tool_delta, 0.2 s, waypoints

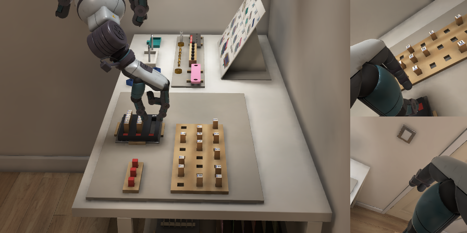R -133 245 900, 0 100 0, 98 0 -21, 119, tips 21 -14 152, 30 130 154, 6 130 155. L -70 668 1332, 0 100 1, -100 0 -4, 10, tips 22 -37 153, 23 -79 155, 9 -54 85. Camera 768, 0 45 89, 100 1 0

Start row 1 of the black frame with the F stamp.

R500501501500500500500i500500500m500500500 L543464502500500500500t500499500i500501500m500500504
